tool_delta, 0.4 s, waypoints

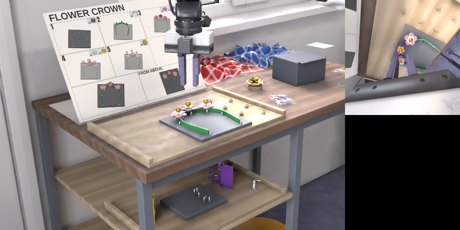R 28 363 1160, -1 100 -1, 96 1 -29, 20. Camera 469, -1 36 93, 100 4 0

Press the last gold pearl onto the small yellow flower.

R475533444500500500540
